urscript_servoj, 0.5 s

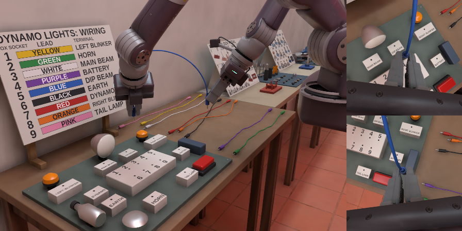R joints -56 16 38 95 97 -17 107, 379 162 205, 50 22 -83, 45 -90 3, 10. L joints 35 39 15 87 53 44 63, 515 357 192, 41 -39 -82, -66 -75 3, 11. Torso joints 800. Base. Camera -45 954 468, 55 -77 -34, -81 -58 0
servoj([-0.9691, 0.2731, 0.6551, 1.6590, 1.6968, -0.2959, 1.8604]) # right
rq_move(227) # right
servoj([0.6110, 0.6848, 0.2689, 1.5270, 0.9219, 0.7713, 1.0966]) # left
rq_move(226) # left
set_torso([0.800])
set_base([0.000, 0.000, 0.0000])

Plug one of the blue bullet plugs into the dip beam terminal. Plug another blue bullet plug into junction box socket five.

servoj([-1.0161, 0.3013, 0.6804, 1.5704, 1.6595, -0.2815, 1.9001]) # right
rq_move(255) # right
servoj([0.6392, 0.7108, 0.2596, 1.4882, 0.9230, 0.7730, 1.0909]) # left
rq_move(255) # left
set_base([0.000, 0.000, 0.0001])
